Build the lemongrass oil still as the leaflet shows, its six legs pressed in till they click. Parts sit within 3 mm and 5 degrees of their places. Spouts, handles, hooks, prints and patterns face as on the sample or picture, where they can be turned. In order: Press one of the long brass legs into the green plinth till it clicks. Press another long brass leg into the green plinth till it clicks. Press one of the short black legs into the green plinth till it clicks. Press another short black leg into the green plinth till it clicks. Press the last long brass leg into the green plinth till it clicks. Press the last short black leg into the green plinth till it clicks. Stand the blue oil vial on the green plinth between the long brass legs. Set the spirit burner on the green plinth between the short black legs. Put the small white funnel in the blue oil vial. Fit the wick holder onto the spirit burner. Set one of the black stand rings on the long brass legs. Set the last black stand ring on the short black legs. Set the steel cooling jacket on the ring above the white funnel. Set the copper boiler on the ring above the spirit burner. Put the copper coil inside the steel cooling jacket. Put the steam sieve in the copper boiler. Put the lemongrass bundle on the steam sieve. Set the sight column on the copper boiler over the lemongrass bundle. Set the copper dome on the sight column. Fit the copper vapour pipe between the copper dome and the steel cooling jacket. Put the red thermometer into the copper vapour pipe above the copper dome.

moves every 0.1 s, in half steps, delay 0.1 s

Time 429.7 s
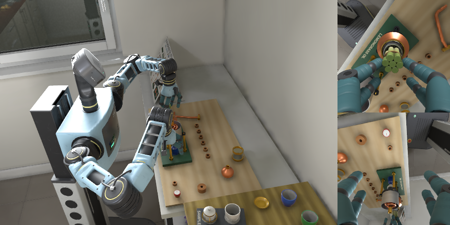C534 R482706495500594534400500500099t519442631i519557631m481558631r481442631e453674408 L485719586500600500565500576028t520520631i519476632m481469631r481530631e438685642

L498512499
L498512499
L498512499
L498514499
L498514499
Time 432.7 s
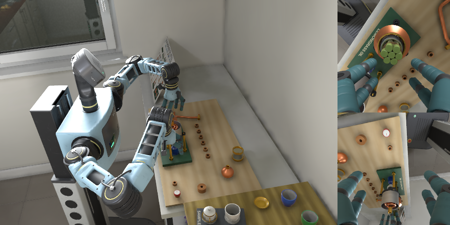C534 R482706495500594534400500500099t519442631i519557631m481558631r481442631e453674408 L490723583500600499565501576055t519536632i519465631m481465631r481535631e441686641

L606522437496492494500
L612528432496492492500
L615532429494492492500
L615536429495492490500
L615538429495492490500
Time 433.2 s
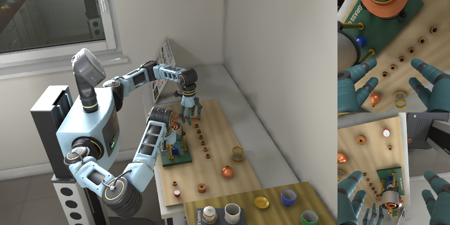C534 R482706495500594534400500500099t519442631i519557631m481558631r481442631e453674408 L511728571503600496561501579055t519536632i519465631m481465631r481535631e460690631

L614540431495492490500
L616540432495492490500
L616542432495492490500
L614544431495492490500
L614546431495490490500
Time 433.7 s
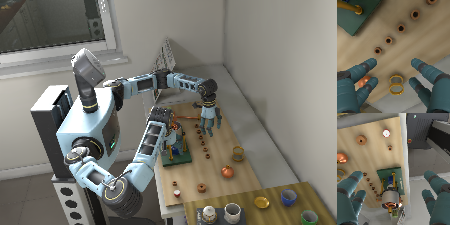C534 R482706495500594534400500500099t519442631i519557631m481558631r481442631e453674408 L535736557508599493557501582055t519536632i519465631m481465631r481535631e475694615

L612546432497490490500
L605544439497492490500
L595542446497492490500
L574536458
L551528469498496493500
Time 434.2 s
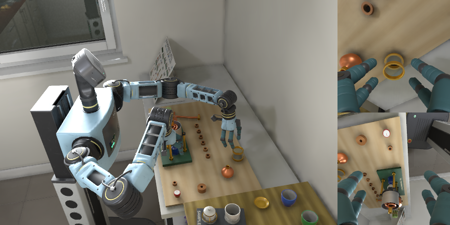C534 R482706495500594534400500500099t519442631i519557631m481558631r481442631e453674408 L556745545512599491552501585055t519536632i519465631m481465631r481535631e485696594

L529518482
hold
hold
hold
hold
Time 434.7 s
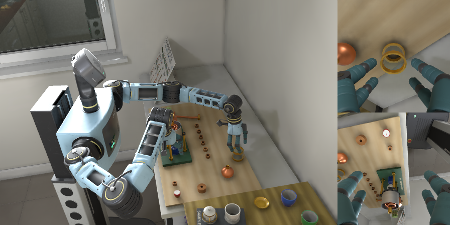C534 R482706495500594534400500500099t519442631i519557631m481558631r481442631e453674408 L562748542514599491551500586055t519536632i519465631m481465631r481535631e487696585

hold
hold
hold
L497498503
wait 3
L496510501
L496520501
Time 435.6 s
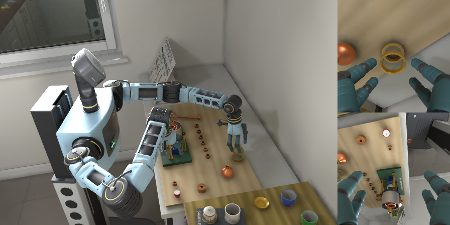C534 R482706495500594534400500500099t519442631i519557631m481558631r481442631e453674408 L562748542515598491551500586055t519536632i519465631m481465631r481535631e487696585

L496528501
L495530502
L497526501
L497520501
hold
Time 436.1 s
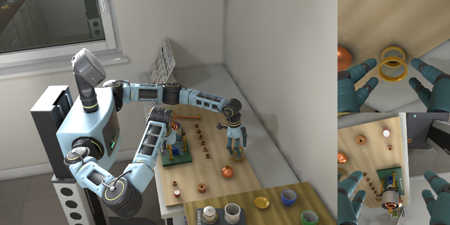C534 R482706495500594534400500500099t519442631i519557631m481558631r481442631e453674408 L562753542515599491551500586055t519536632i519465631m481465631r481535631e487698585

hold
hold
hold
Lt500494500i500506500m500506500r500494500
Lt500488500i500512500m500512500r500488500
Lt500488499i500512500m500512500r500488500
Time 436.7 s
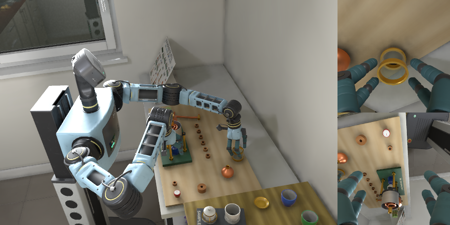C534 R482706495500594534400500500099t519442631i519557631m481558631r481442631e453674408 L562755542515599491551500586049t519532632i519467631m481467631r481533631e486699585

Lt500497499i500503499m500503499r500497499
Lt500497498i500506498m500505498r500495498
Lt500494498i500510497m500510497r500491497
L496496501
L496484501m500508498
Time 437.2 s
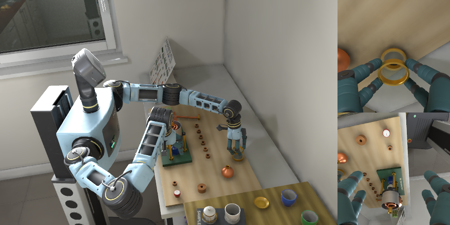C534 R482706495500594534400500500099t519442631i519557631m481558631r481442631e453674408 L562755542515599491551500586036t519526630i519474630m481474630r481525631e486699585

L496468501
L492444504500502500500
L487424508500506500500
L468412521500518500500t500494499i500510498m500510498r500491498
L447410533500530500500t500493498i500512497m500511497r500489497
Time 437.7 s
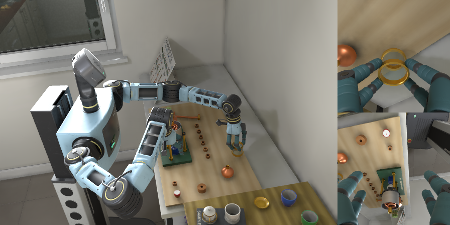C534 R482706494500594534400500500099t519442631i519557631m481558631r481442631e453674408 L561746543515598491553500585036t519526630i519474630m481475630r481525630e487696587

L426414542500540500500t500492498i500513497m500513497r500487497
L415420551500546500500
L407428555500550500500
L403432556499552502500
L400438557501552503500
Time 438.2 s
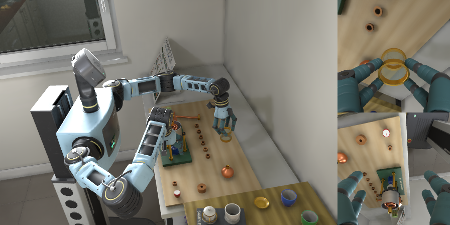C534 R482706495500594534400500500099t519442631i519557631m481558631r481442631e453674408 L546730551513598487574499567035t519525630i519474630m481475630r481525631e482692604

L400442559501552503500
L397444560501552503500
L397446560499552502500
L395450559499552502500
L395452559501552503500
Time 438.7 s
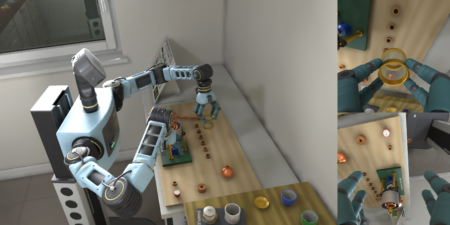C534 R482706495500594534400500500099t519442631i519557631m481558631r481442631e453674408 L527719563507598484593499538035t519525630i519474630m481475630r481525631e472690620

L395454561501552503500
L395456559501552503500
L395458561501552503500
L393462561501552503500
L393466561501552503500
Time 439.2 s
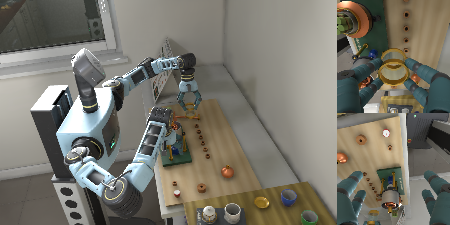C534 R482706495500594534400500500099t519442631i519557631m481558631r481442631e453674408 L506710575501598483600499503035t519525630i519474630m481475630r481525631e458687633

L393470561501552503500
L396476557499548502500
L403486554499544502500
L423498541499532504500
L446510528501522503500
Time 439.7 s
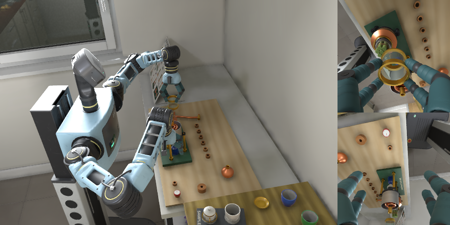C534 R482706495500594534400500500099t519442631i519557631m481558631r481442631e453674408 L486705587496599483596499471035t519525630i519474630m481475630r481525631e440684642

L469510517
L485508507
L493502502
hold
hold
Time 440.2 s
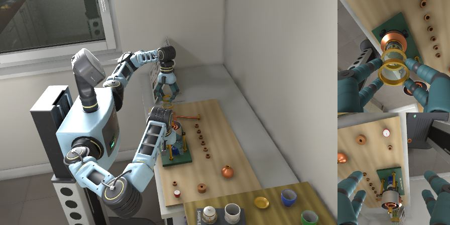C534 R482706495500594534400500500099t519442631i519557631m481558631r481442631e453674408 L481707589494599484593500464035t519525630i519474630m481475630r481525631e431683644

hold
hold
Li501513496m501513496r501488496
L499498497
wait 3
L497508497
L495518496501500498500
L495532496503500499500
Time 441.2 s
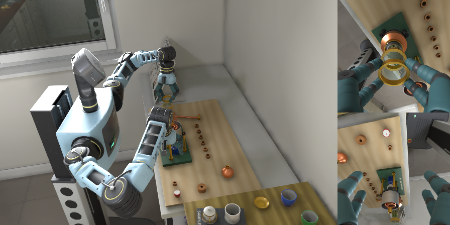C534 R482706495500594534400500500099t519442631i519557631m481558631r481442631e453674408 L481708589494599484593500464035t519525630i519475630m481475630r481525630e431683644

L495540496
L497538497
L498532499
L498524499
L498520499
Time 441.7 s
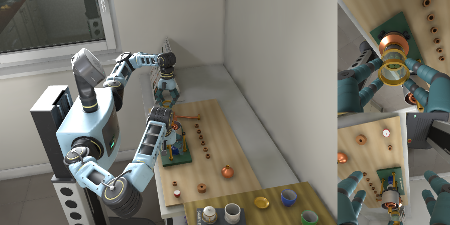C534 R482706495500594534400500500099t519442631i519557631m481558631r481442631e453674408 L481715589494599485593501465035t519525630i519475630m481475630r481525630e428683644

L497516497
L496514499
L496514499t499492498i501513496m501512496r501488496
L498514499i501513496m501512496r501488496
L498514499i501513497m501512497r501488497
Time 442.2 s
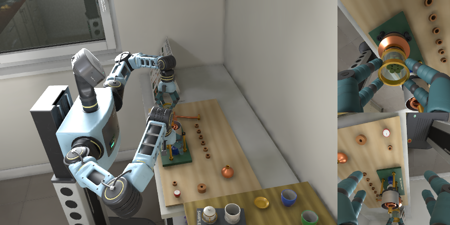C534 R482706495500594534400500500099t519442631i519557631m481558631r481442631e453674408 L481718589494599485593500464035t519525630i519475630m481475630r481525630e427682644

L498514499i501513496m501512496r501488497
Li501513496m501512496r501488497
Li501513496m501513496r501488497
Li501513496m501512497r501488497
Li501513496m501512497r501488497
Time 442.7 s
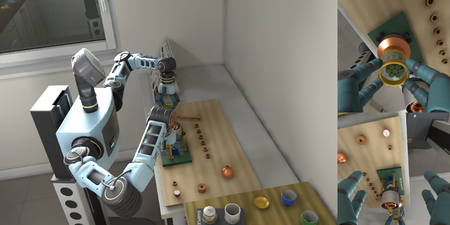C534 R482706495500594534400500500099t519442631i519557631m481558631r481442631e453674408 L481721589494599485593500465035t519525630i519475630m481475630r481525630e426682644

Li501513496m501512497r501488497
Li501513496m501513497r501488497
L498500499t500494499i501510498m501509498r501491498
Lt500498499i500503499m500503499r500497499
Lt500501500i500499500m500499500r500501500
Lt500503500i500497500m500497500r500503500
Lt500505500i500495500m500495500r500505500
Lt500512500i500489500m500488500r500512500
